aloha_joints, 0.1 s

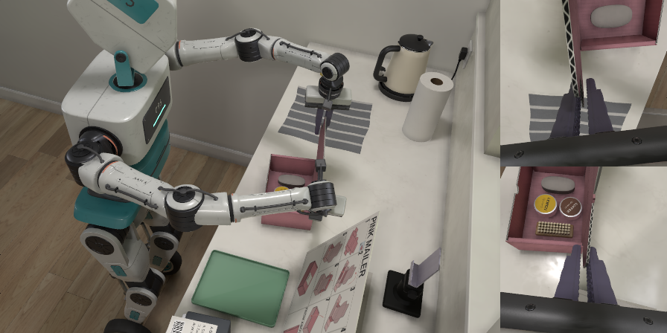R joints 98 23 -94 44 127 -83 -70, 626 -118 150, -1 56 -83, 100 0 -1, 10. L joints 104 12 -91 43 92 -106 -51, 604 179 177, -2 12 -99, -99 -15 0, 10. Torso joints 391. Base. Camera 586 -985 1179, -12 68 -72, 98 21 4
[1.810, 0.208, -1.586, 0.752, 1.610, -1.844, -0.891, 0.08, 1.707, 0.409, -1.639, 0.763, 2.224, -1.450, -1.230, 0.08, 0.391, 0.000, 0.000, 0.000]

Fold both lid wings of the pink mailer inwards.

[1.810, 0.206, -1.587, 0.751, 1.610, -1.844, -0.892, 0.05, 1.706, 0.409, -1.639, 0.763, 2.224, -1.451, -1.230, 0.04, 0.391, 0.000, 0.000, 0.000]
